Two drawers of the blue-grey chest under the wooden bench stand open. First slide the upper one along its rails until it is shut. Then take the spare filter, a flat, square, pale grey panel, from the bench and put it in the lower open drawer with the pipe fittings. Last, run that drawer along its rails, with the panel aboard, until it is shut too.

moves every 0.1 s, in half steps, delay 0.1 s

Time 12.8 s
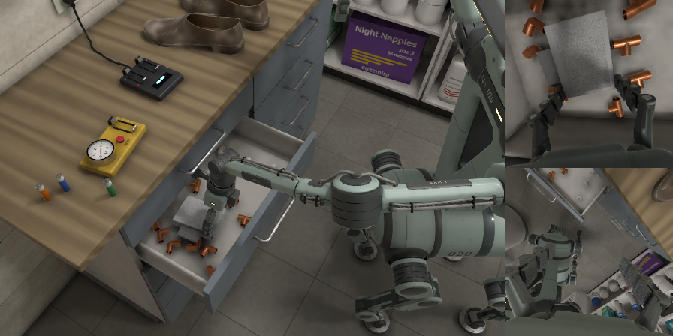C553 R546645472500600500504500600116e607606528 L471764404484599497540509591091e541669357

L500510500
hold
hold
hold
hold
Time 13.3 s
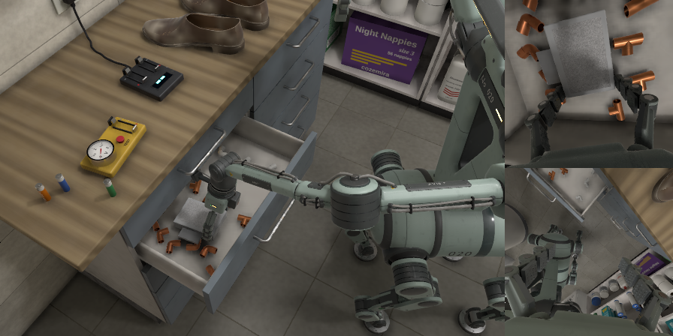C553 R546645472500600500504500600116e607606528 L471766404484599497540509591102e541670357

hold
hold
L500490500
L502474501
L510456499
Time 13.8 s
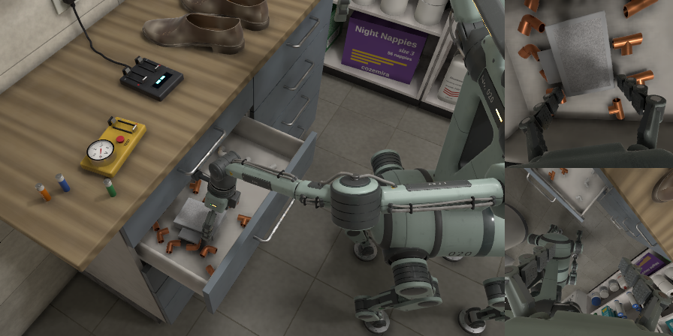C553 R546645472500600500504500600116e607606528 L471763404484599497540509591102e541668356

L521440497502502501492
L540428492503504499500e506434445
L557422488504506498486e514422436
L567418487504506498500
L572420486504506498470
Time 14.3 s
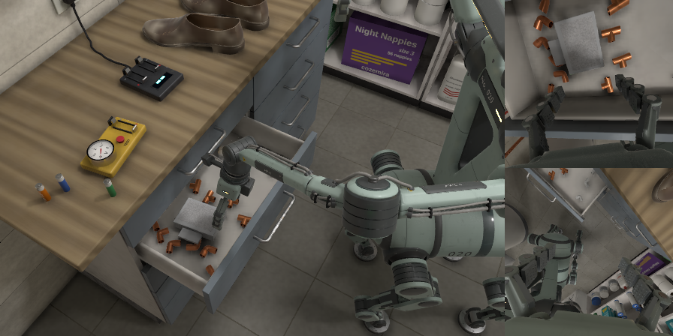C553 R546645472500600500504500600116e607606528 L483743402483599500544507590088e544650341

L583434484504508498500
L594452481505508496460e533452431
L600476480505508496462e534462438
L603496479504508498460e532474445
L597516480504506498460e525492452
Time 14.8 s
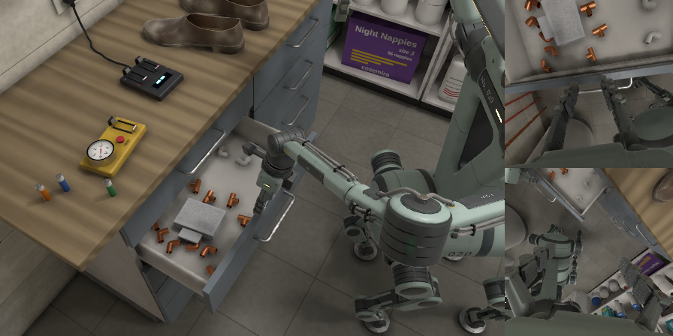C553 R546645472500600500504500600116e607606528 L509732397483598506550503586028e553637323

L582536485502506497472e515506465
L555562494502506497500e498524487
L529582502e484538507
L512584507502502497500e479552515
L500572512e482564506
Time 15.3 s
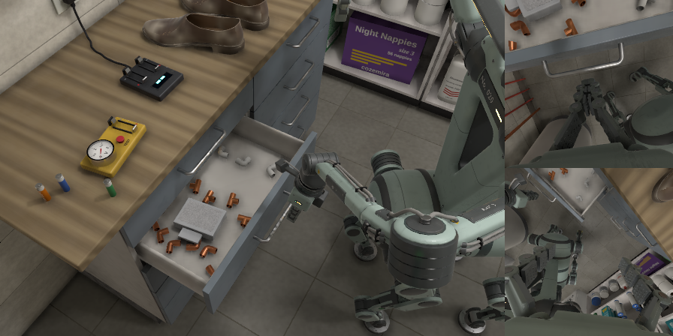C553 R546645472500600500504500600116e607606528 L522749396485599509554500584000e552645320

L487548513502500501500e487552506
L479526515502500504500
L471510520504500505500
L462502523505500508500
L443500535509500515500
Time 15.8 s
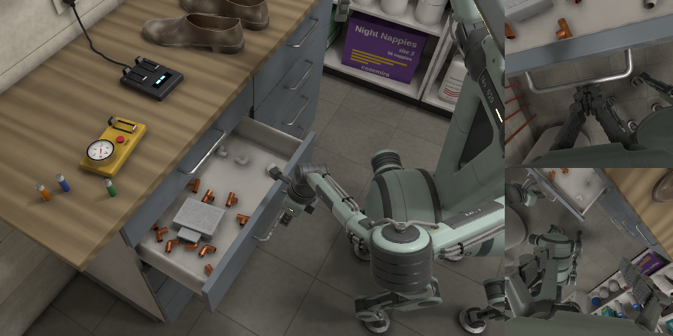C553 R546645472500600500504500600116e607606528 L516757401482598511554500584000e549653324

L427500546513500520500
L415498553514500523500e486516529
L411498555514500523500e485520535
L411498555516500524500e486524538
L415498553516500524500
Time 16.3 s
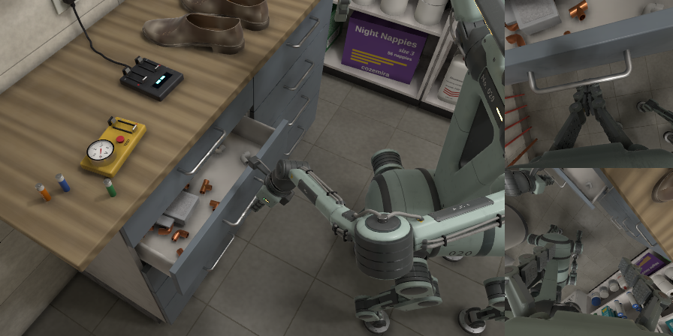C553 R546645472500600500504500600116e607606528 L494758415463590524554500584000e545660332

L422498550514500523500
L428498544512500519500
L441496538509500515500
L453496530505500510500e495516527
L466496521503500507500e495504527
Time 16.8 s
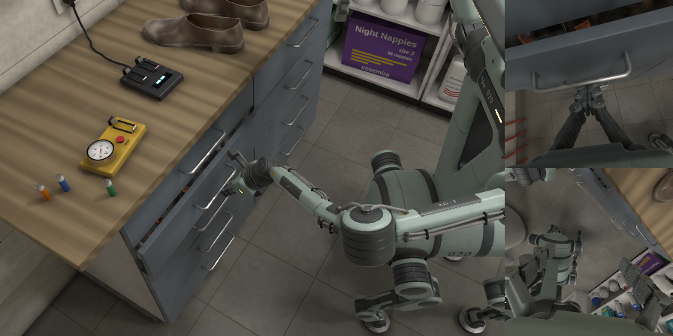C553 R546645472500600500504500600116e607606527 L476758426450580532554500584000e543668341

L477496514502500504500
L490500505502500501500
hold
hold
hold
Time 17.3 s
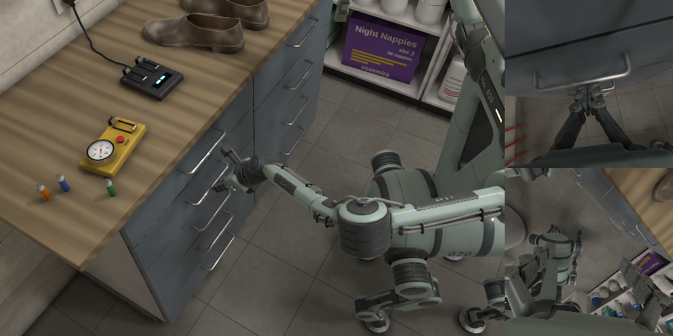C553 R546645472500600500504500600116e607606528 L473758428448579533554500584000e542668344

L507496497500500500540
L515490491500500500540
L532484480500500500540
L547480470500500500540
L558474463500500500540
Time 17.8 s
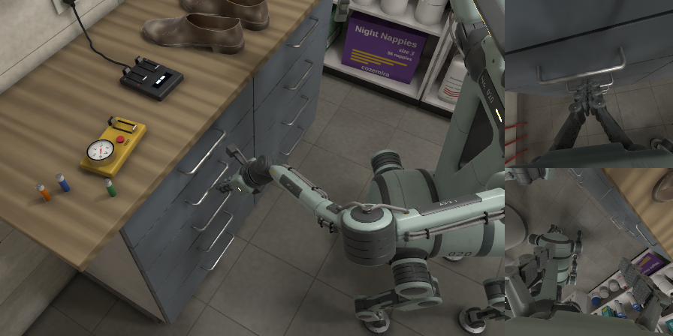C553 R546645472500600500504500600116e607606528 L479754424448579533554500584008e544666336

L563470459500500500540e519474436
L561472463498500499540e520474444
L553476467499500497540e519480455
L535484477501500498540e515486465
L521492485500500500540
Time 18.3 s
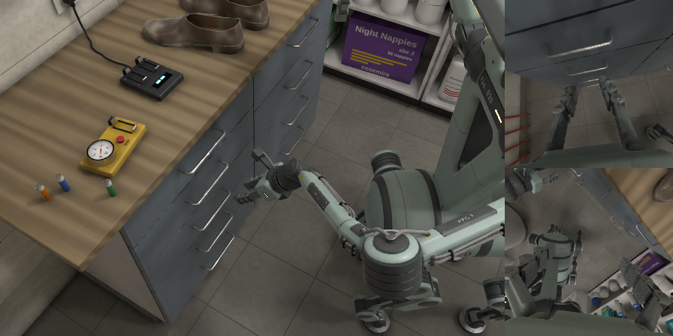C553 R546645472500600500504500600116e607605528 L493746415448578534554500584046e549660322

L511498493498500499540
L506502499498500499540
L500500500500500500540
L500500500500500500531
hold
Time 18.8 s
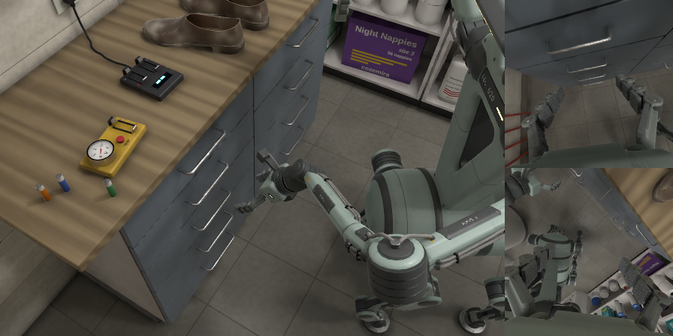C553 R546645472500600500504500600116e607605528 L494746414448579533554500584112e549660321

hold
hold
hold
hold
hold
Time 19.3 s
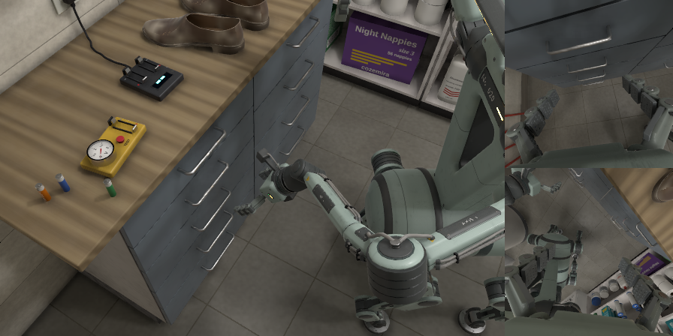C553 R546645472500600500504500600116e607605528 L494746414448579533554500584116e549660321

hold
hold
hold
hold
hold
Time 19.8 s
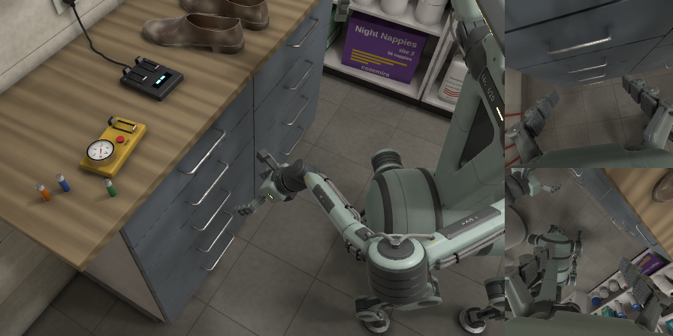C553 R546645472500600500504500600116e607605528 L494746414448579533554500584116e549660321

done
